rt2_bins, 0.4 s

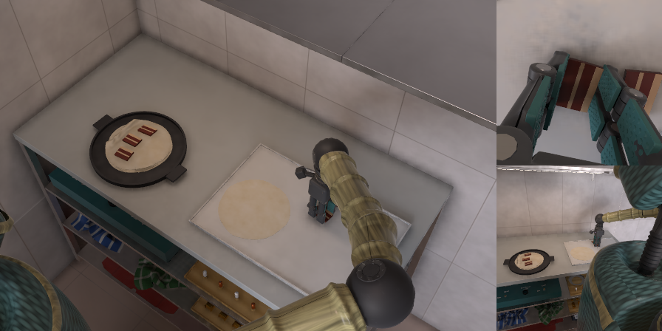R 825 -262 26, 0 0 -100, 98 -17 0, 32. Camera -16 -600 1340, 51 35 -78, 55 -83 -1

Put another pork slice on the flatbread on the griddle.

0 129 128 133 128 128 128 185
